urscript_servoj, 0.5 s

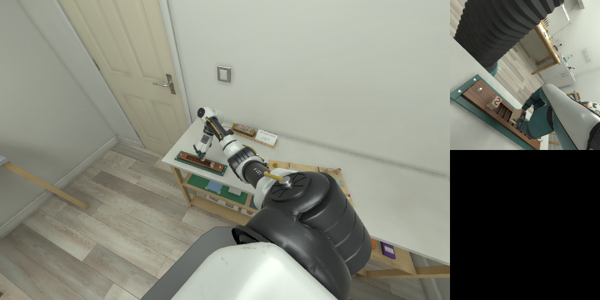R joints 38 26 59 61 -107 -122, 497 -351 81, 24 10 -97, -38 92 0, 8, tips 15 31 124, 16 63 126, 7 45 63, -10 42 56, -22 42 51. Torso joints 420. Base. Head -46 48. Camera 49 -61 720, 46 -47 -75, -72 -70 0
servoj([0.6562, 0.4621, 1.0310, 1.0574, -1.8755, -2.1239])
rq_move(233)
set_thumb([0.015, 0.031, 0.124])
set_index([0.016, 0.063, 0.126])
set_middle([0.007, 0.045, 0.063])
set_ring([-0.010, 0.042, 0.056])
set_little([-0.022, 0.042, 0.051])
set_torso([0.420])
set_base([0.000, 0.000, 0.0000])
set_head([-0.7987, 0.8444])

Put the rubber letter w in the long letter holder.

servoj([0.6867, 0.4340, 0.9175, 1.0063, -1.8373, -2.1899])
rq_move(255)
set_thumb([0.016, 0.042, 0.121])
set_index([0.017, 0.051, 0.122])
set_ring([-0.011, 0.042, 0.057])
set_little([-0.021, 0.041, 0.051])
set_base([0.000, 0.000, -0.0003])
set_head([-0.7966, 0.8444])
